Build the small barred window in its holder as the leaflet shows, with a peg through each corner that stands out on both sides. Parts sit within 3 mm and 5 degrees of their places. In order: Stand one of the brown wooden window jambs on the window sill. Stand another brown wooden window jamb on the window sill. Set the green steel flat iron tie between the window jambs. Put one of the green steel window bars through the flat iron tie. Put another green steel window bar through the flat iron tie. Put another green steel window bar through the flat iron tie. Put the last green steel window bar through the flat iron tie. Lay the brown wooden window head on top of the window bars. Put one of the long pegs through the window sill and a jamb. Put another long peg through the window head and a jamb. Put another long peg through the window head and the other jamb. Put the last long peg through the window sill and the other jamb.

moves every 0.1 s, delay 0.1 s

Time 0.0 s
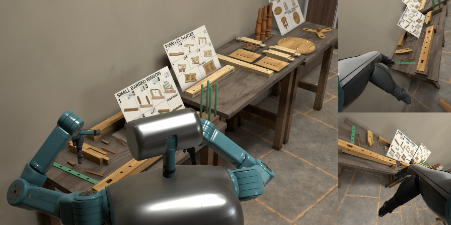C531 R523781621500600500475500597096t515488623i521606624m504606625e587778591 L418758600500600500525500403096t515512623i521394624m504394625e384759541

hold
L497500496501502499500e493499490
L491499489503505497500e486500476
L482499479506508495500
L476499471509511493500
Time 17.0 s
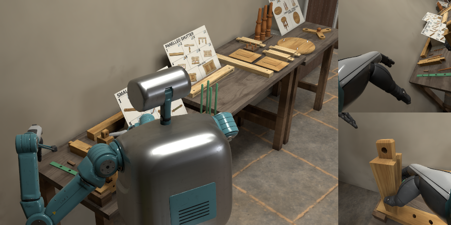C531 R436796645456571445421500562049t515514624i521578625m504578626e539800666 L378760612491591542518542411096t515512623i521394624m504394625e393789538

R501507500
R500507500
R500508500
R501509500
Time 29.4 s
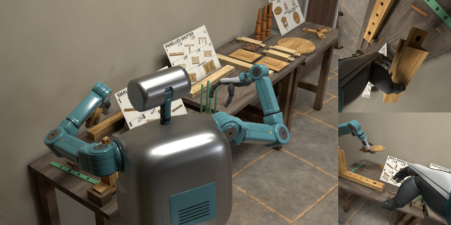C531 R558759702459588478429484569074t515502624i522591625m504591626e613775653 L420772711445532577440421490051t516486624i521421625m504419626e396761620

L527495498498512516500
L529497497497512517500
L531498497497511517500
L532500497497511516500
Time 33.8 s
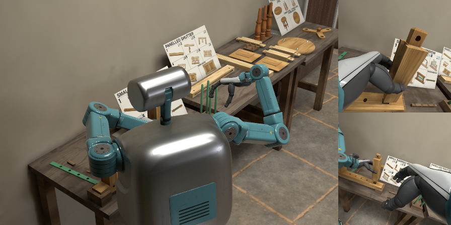C531 R558759702458588478429484569074t515502624i522591625m504591626e613775653 L485795708535550579591500459051t516486625i521422625m504419626e430744640

hold
hold
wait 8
L501502499500501501500
L502505499499503501500e503497501
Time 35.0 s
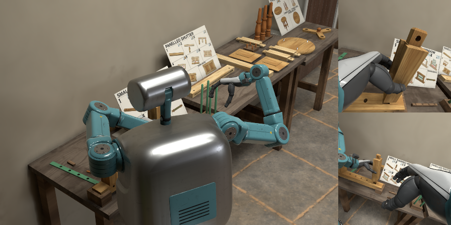C531 R558759702458588478429484569074t515502624i522591625m504591626e613775653 L485795708535550579591501459051t516486625i521422625m504419626e430743640

L503506499499503501500
L502504499499502501500
L501502499499501500500
hold
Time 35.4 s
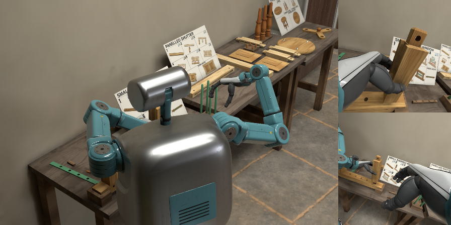C531 R558760702458588478429484569074t515502624i522591625m504591626e613775653 L486797708537552577590502456051t516486625i521422625m504419626e431743640

hold
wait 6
L499502500
L498506500
L499508500e498510499
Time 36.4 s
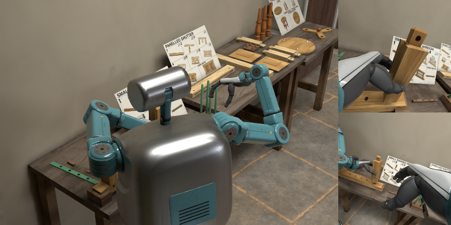C531 R558759702458588478429484569074t515502624i522591625m504591626e613775653 L486798708538552577589501455051t516486625i521422625m504419626e431743640

L500509499
L500511499t502469492
L500514500501500500500e502513500
L500514500e500515499
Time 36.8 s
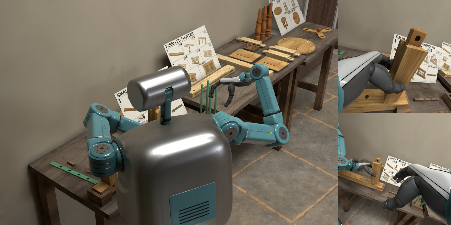C531 R558759701458588478429484569074t515502624i522591625m504591626e613775653 L486802708538552577589501455051t516486624i521422625m504419626e431747640

L500513499e500513499
L499507499
hold
hold
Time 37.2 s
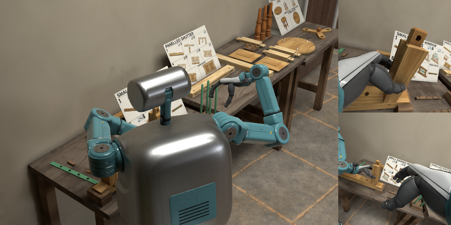C531 R558759701458588478429484569074t515502624i522591625m504591626e613775653 L486806708538551577590502455051t516486624i521421625m505419626e431752640

hold
L500502500t500484498i499510499m500505499
L500501500t499500500i499500500m500501500
Lt500501500i500499500m500499500
Lt500501500i500498500m500498500
L500500500500500500500t500501500i500498500m500498500
L499498498t500502500i500498500m500497500
L496494492t499508500i500492500m500492500
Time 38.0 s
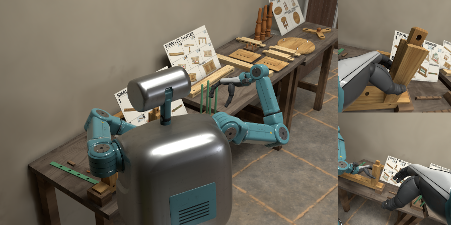C531 R558759701458588478429484569074t515502624i522591625m504591626e613775653 L486807708538551577589502455057t516489624i521419625m505417626e431752640

L493490486t499509500i500490500m500491500e487495497
L490487481i500493500m500495500e483495496
L490486479t500503500e482494496
L492488483e486494497
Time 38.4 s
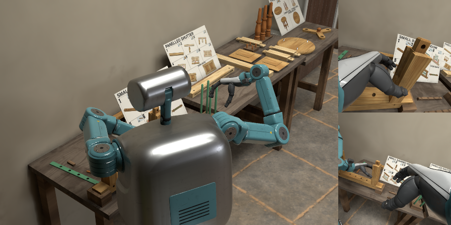C531 R558759701458588478429484569074t515502624i522591625m504591626e613775653 L483802701538551577590502455074t515497624i521409626m505409626e426750639

L494492489e492495498
L497496494t500499500e496498499
hold
L500500500
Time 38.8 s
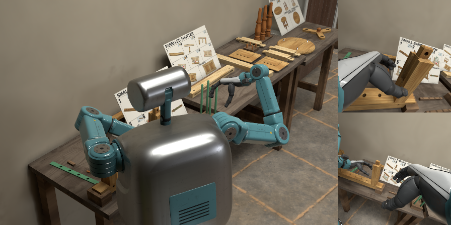C531 R558759701458588478429484569074t515502624i522591625m504591626e613775653 L481799697538551577589502455074t516498624i521409626m505409626e422748638

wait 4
Li500499500m499501499
Lt499503500i498495500m499513497
Lt499509500i496490500m500535482
Lt500513499i495488499m502541463
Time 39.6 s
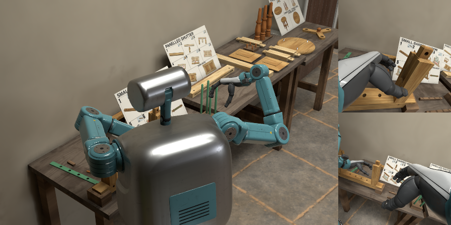C531 R558759701458588478429484569074t515502624i522591625m504591626e613775653 L481799697538551577590502455073t515499625i520406626m504418623e422748638

Lt500511498i496491498m502531455
hold
hold
Lt500501500m500501495
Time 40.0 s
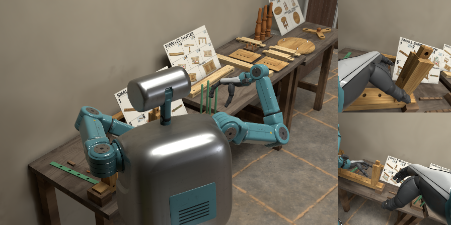C531 R558759701458588478429484569074t515502624i522591625m504591626e613775653 L481799697538551577590502455071t515511623i515395624m506456577e422748638

hold
hold
L496498503499503500500t500491501i500504501e494491498
L491496506497507501500t500488502i500509502e488479496
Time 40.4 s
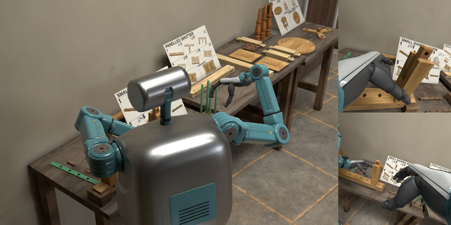C531 R558759701458588478429484569074t515502624i522591625m504591626e613775653 L481799697538551577589502455072t515512623i515395624m506457574e422748638

L485493509496511501500t500488501i500511501e482465493
L482491511494514501500t500491498i500513496e481456490
L479489513493515501500t500490492i500511492e481452486
L477488514492517502500t500489485i500512485e485451483
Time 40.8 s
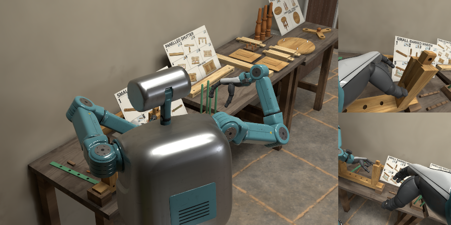C531 R558760702458588478429484569074t515502624i522591625m504591626e613775653 L475796701549557566581499441048t515497624i515411623m506457574e416735635

Re501499499 L476488514492517502500t501490485i501510486e491453482
L476488514492517502500t500495491i500504492e495459483
L478489515492518501500t500498497i500499500e497468485
L477489515492518501500t500496498i500501501m500500499e498475487
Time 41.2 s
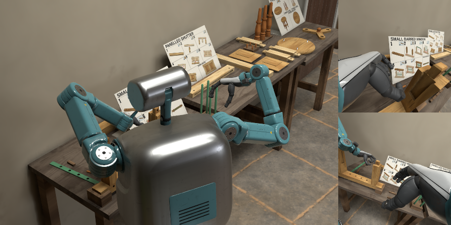C531 R558759701458588478429484569074t515502624i522591625m504591626e614775653 L466792706561564546564494423031t516485609i516422609m506457574e412717629

L476490513492517502500t500498498i500502498m500500501e501483492
L475491511491517503500t500498500i500503499m501500500
L473494509490516504500t501495499i501506497m500500497
L470497506490515505500t500500499i500500499m500499500e499501500
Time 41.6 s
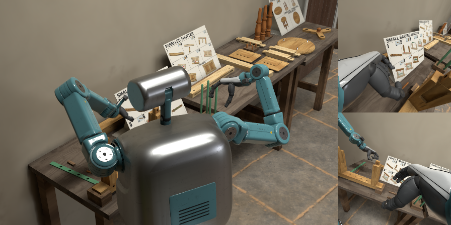C531 R558759701458588478429484569074t515502624i522591625m504591626e614775653 L456788710568570522544486411028t516483607i516424609m506457574e411709625

L467503500489513508500m500500501e494506500
L462511492487510511500t500503500e491509500
L461517484488504513500e489506497
L461523478489500514500e487503492
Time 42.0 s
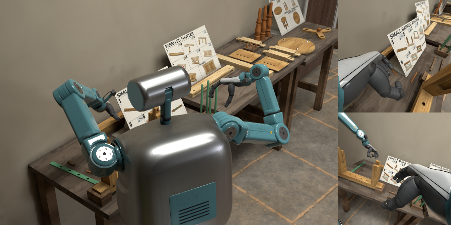C531 R558759701458588478429484569074t515502624i522591625m504591626e614775653 L441791708560580499531475408028t516483607i516423607m506457574e409711624

L463527475491496515500e487502492
L464529474492494515500e486503491
L465530475494491515500e485506492
L465532476496489515500e486508493
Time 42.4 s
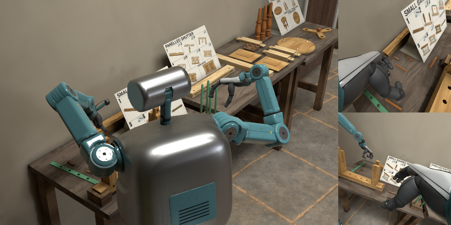C531 R558759701458588478429484569074t515502624i522591625m504591626e614775653 L425802698544590491543471414029t516483607i516423607m506457574e403713621

L466532478498488514500e487510494
L467532479499487514500e487515496
L468531481500486514500e485520496
L469531482501486513500e483526494
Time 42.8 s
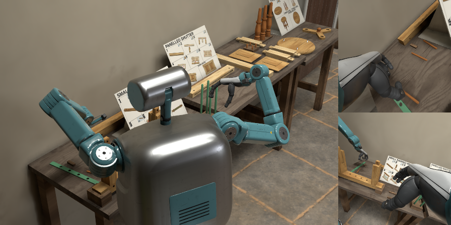C531 R558760701458588478429484569074t515502624i522591625m504591626e614775653 L410816688526596494562479425029t516483607i516423607m506457574e397717618

L470531482501486513500e482533494
L470531482501486513500e482539493
L473529484501487511500e484537491
L477523487501489509500e489533493
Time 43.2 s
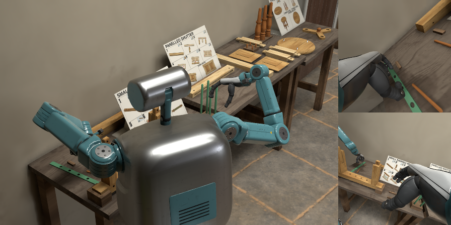C531 R558760702458588478429484569074t515502624i522591625m504591626e614775653 L397829681509600499579492439029t516483607i516423607m506457574e390730616

L484516490500492507500e493523494
L490511493500495505500e496515496
L495506497
L498502499
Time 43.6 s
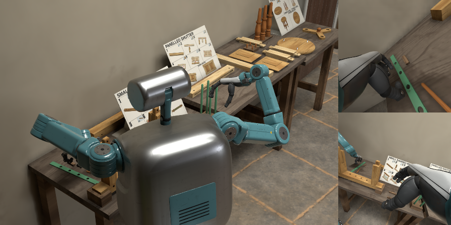C531 R558759702458588478429484569074t515502624i522591625m504591626e614775653 L391835677501600500585499447029t516483607i516423607m506457574e387740613

hold
hold
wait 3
L500508501e499511499
L501516501e499520499
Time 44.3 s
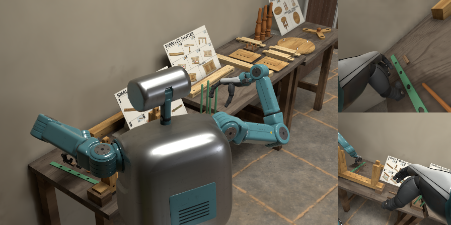C531 R558759701458588478429484569074t515502624i522591625m504591626e614775653 L390836677500600500585500447029t516483607i516423607m506457574e386741613

L500522500500500501500e500525498
L500521501e501525498
L500519500e502520499
L500516500
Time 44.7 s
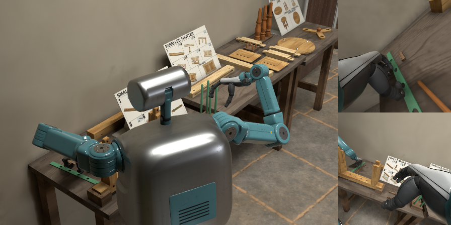C531 R558759701458588478429484569074t515502624i522591625m504591626e614775653 L390844678500600500585500447029t516483607i516423607m506457574e386750612

L500512500
L500510500
hold
hold
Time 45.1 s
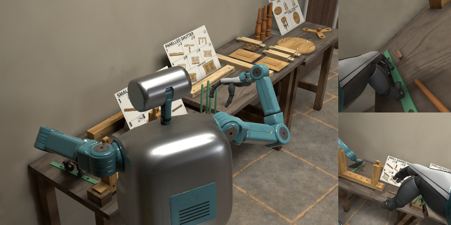C531 R558759701458588478429484569074t515502624i522591625m504591626e614775653 L391847678500600500585500447028t515483606i516423607m506457574e387754613

L499508499
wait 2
Lt502495500i501505500
Lt502489500i501511500
Lt503488500i502511500
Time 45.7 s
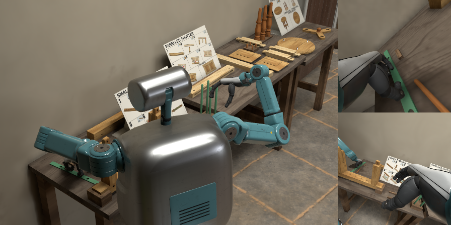C531 R558759701458588478429484569074t515502624i522591625m504591626e614775653 L391847678501600500585499447028t515483606i516423607m506457574e387754613

Lt501497500i500503499m500500499
Lt501493498i501507496m500500497
Lt501489497i502511494
Li502511495m500500497
